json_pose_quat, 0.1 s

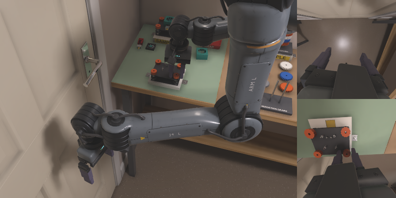R 300 -101 66, 0 0 -100, -94 -33 0, 31. L 330 380 71, 0 0 -100, 0 -100 0, 94. Base. Camera -23 729 852, 33 -61 -72, -88 -47 0
{"right": {"position": [0.300, -0.101, 0.066], "rotation": [0.002, 0.815, -0.580, 0.001], "gripper": 0.031}, "left": {"position": [0.330, 0.380, 0.071], "rotation": [0.000, 1.000, 0.000, 0.000], "gripper": 0.094}, "base": [0.000, 0.000, 0.000]}

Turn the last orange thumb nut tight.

{"right": {"rotation": [0.000, 0.935, -0.355, 0.000]}}
